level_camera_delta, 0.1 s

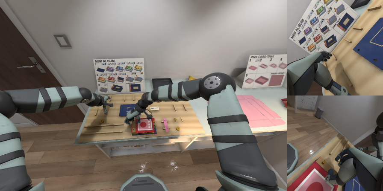R -64 545 295, 4 98 -18, -100 3 -9, 19, tips 14 17 91, 14 61 92, 6 36 62, -9 34 55. L -256 537 429, -1 100 1, 7 1 -100, 81, tips 13 26 93, 18 -105 94, 3 -106 95, -11 -106 92. Base. Camera 616, 0 71 71, 100 0 0

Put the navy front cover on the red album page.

R510500502500500500501t500499500i500501500m500500500r500500500 L509501501t500500500i500500500m500500500r500500500 B500500500
